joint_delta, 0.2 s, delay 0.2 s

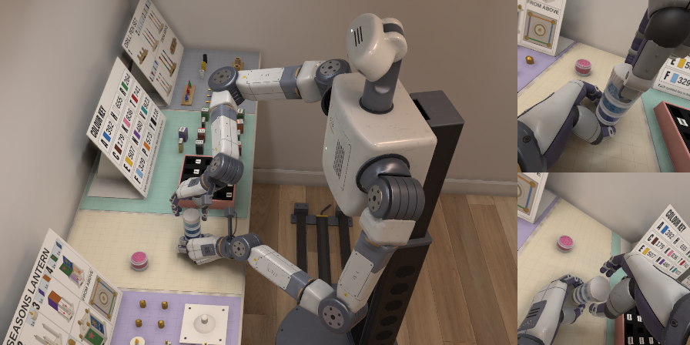R joints 67 35 -92 117 32 -99 110, 491 -127 931, 0 -1 -100, 88 -47 0, 64, tips 15 6 124, 24 85 125, 6 86 125, -10 41 60, -22 40 55. L joints 14 11 -55 90 -13 -33 100, 490 -121 823, 15 -78 -60, -98 -19 0, 43, tips 14 -17 124, 23 -75 125, 6 -75 125, -10 -43 56, -22 -42 51. Torso joints 776. Base. Camera 574 1041 2192, -17 -71 -69, -98 20 3

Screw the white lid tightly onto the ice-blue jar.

R576647414533533926062497t500502500i500500500m500500500r500500504l500499504 L499500500499499502501485t504466490i498519495m500517495r500500500l500500500 B500500500
